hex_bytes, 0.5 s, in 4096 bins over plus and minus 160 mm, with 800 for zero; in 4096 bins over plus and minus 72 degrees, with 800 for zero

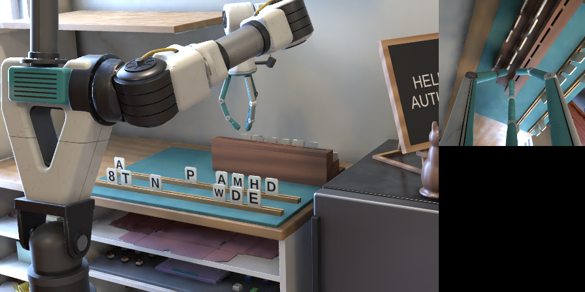R 46 478 1929, 2 100 3, -56 4 -83, 21, tips 0 -17 200, 15 8 199, -15 8 199. Base. Camera 615, -1 27 96, 100 5 0

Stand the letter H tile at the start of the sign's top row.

BCFCF983B7DF7F87D0E0E800800800800800800800800800800800800
